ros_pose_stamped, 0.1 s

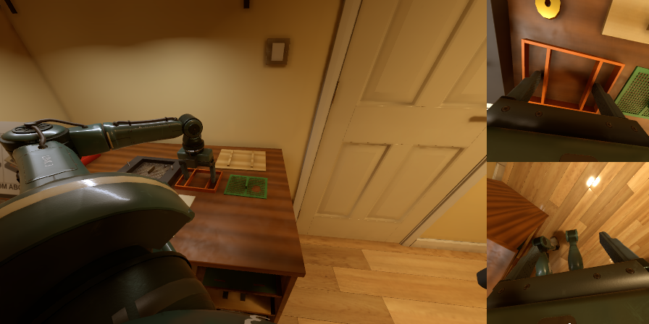R 384 -163 167, 0 0 -100, 0 -100 0, 110. L 313 516 17, 0 0 -100, 59 -81 0, 95. Base. Head 45 34. Camera 92 63 413, 59 58 -56, 71 -71 0
right_pose: {position: {x: 0.3839, y: -0.1625, z: 0.1672}, orientation: {x: -1.000, y: 0.001, z: 0.000, w: 0.000}}
right_gripper: {position: 0.1100}
left_pose: {position: {x: 0.3128, y: 0.5160, z: 0.0168}, orientation: {x: -0.950, y: -0.311, z: 0.000, w: 0.003}}
left_gripper: {position: 0.0945}
base: {forward: 0.0000, left: 0.0000, turn_left: 0.000}
head: {pan: 0.784, tilt: 0.595}

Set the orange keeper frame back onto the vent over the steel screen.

left_pose: {position: {x: 0.3128, y: 0.5160, z: 0.0177}, orientation: {x: -0.950, y: -0.311, z: 0.000, w: 0.002}}
left_gripper: {position: 0.0736}
base: {forward: -0.0001, left: 0.0001, turn_left: 0.000}
